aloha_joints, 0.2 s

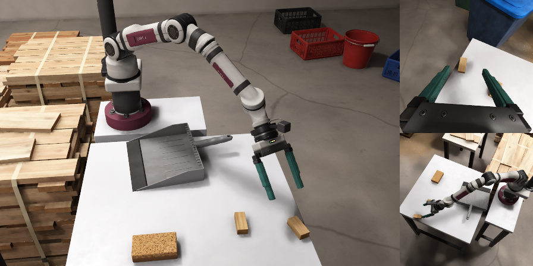R joints 45 60 66 -62 23 -115, 432 -527 104, 26 -66 -70, -93 -37 1, 80. Camera 140 -1194 801, 8 80 -60, 99 -10 0
[0.780, 1.048, 1.145, -1.086, 0.409, -2.005, 1.00]

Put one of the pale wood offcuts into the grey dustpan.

[0.788, 1.185, 0.980, -1.070, 0.384, -2.034, 1.00]
